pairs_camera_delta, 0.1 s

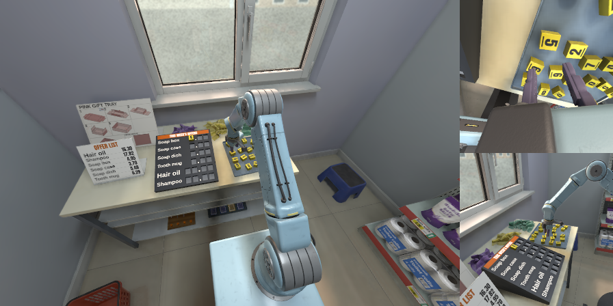R 15 -21 905, -2 64 77, 61 -60 51, 38. Camera 732, 0 -69 -73

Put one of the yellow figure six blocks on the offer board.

position x=+43 y=+20 z=+7 rotation rx=-2.3 ry=+6.2 rz=+6.5
